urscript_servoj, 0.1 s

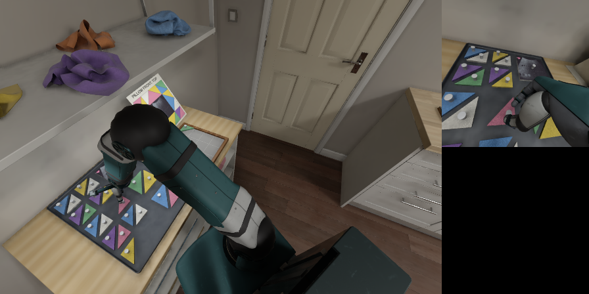R joints -30 37 111 3 39, 514 306 54, -22 31 -92, 97 -2 -24, 11, tips 15 29 124, 15 65 125, 7 44 74. Torso joints 641. Base. Camera 4 129 769, 54 -37 -76, -56 -83 0
servoj([-0.5320, 0.6480, 1.9458, 0.0580, 0.6891])
rq_move(226)
set_thumb([0.015, 0.029, 0.124])
set_index([0.015, 0.065, 0.125])
set_middle([0.007, 0.044, 0.074])
set_torso([0.641])
set_base([0.000, 0.000, 0.0000])

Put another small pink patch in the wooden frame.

servoj([-0.5326, 0.6615, 1.9458, 0.0450, 0.6896])
set_thumb([0.015, 0.028, 0.124])
set_index([0.015, 0.066, 0.125])
set_base([0.000, 0.000, 0.0003])
